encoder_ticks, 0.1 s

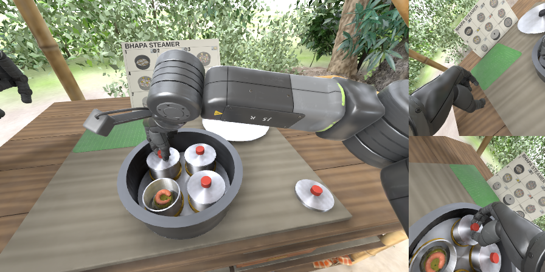R joints 117 7 -82 97 -104 77 -124, 466 132 101, 0 0 -100, 79 61 -1, 14, tips 15 31 124, 24 60 125, 7 59 124, -10 43 56, -22 42 51. L joints 154 74 -96 103 96 -97 30, 439 388 244, 0 0 -100, -100 0 0, 23, tips 15 -21 125, 15 -74 125, 6 -43 74, -10 -40 66, -21 -39 59. Torso joints 154. Base. Camera 192 9 381, 77 6 -63, 6 -100 -1
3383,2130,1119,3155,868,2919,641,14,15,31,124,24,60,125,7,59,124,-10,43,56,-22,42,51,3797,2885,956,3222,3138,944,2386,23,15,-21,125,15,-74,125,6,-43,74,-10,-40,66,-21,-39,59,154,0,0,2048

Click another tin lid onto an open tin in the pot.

3385,2130,1120,3156,869,2920,641,0,16,47,119,22,52,123,6,53,122,-10,42,56,-21,41,51,3797,2886,956,3224,3138,944,2387,23,15,-21,125,15,-73,125,6,-43,73,-10,-40,65,-21,-39,59,154,0,0,2048
